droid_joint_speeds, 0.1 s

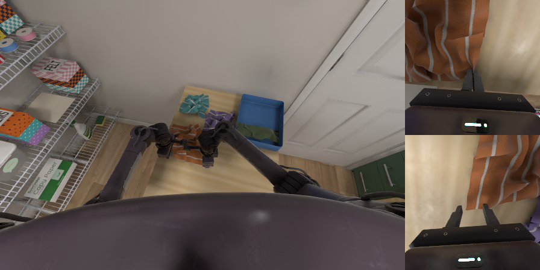R joints 20 10 -43 74 -72 -68 20, 397 -35 798, 0 0 -100, 100 0 0, 48. L joints 10 9 -14 75 -56 -76 -36, 447 149 787, 0 0 -100, -97 25 0, 3. Torso joints 861. Base. Camera 121 -2 1554, 49 -2 -87, -4 -100 0

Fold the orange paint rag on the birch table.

[0.02, 0.00, -0.01, -0.05, 0.05, 0.02, -0.03, 0.56, 0.00, 0.00, 0.00, 0.00, 0.00, 0.00, 0.00, 1.00, 0.000, 0.000, 0.000, 0.00]
